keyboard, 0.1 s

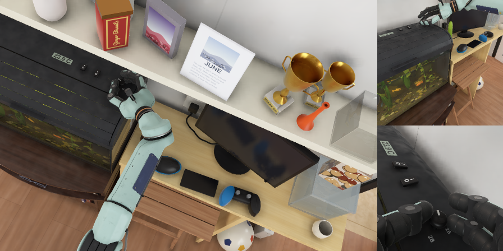R -15 1105 631, -42 39 82, 80 -26 54, 17, tips 0 -20 177, 15 19 178, -15 19 178. L -525 980 262, 82 39 40, 47 -8 -88, 152, tips 0 92 177, 15 -91 178, -15 -91 178. Camera 2243, 18 90 40, 98 -19 0

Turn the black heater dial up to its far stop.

R> r1 e2 x17 thumb 0 4 -2 index 0 -3 -1 middle 0 -3 -1
